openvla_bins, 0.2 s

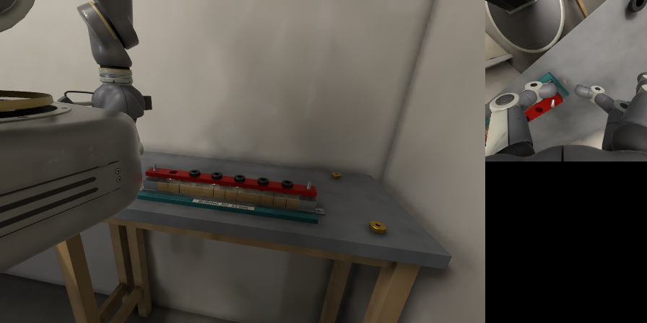R -272 2 516, -7 93 36, -65 -31 70, 30, tips 0 -28 158, 30 124 157, 0 25 160, -30 125 157. Base. Camera 268, 5 -94 -33

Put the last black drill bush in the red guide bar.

89 132 130 128 128 128 50 128 128 128 128 128 128 128 128 128 128 128 128 128 128 128
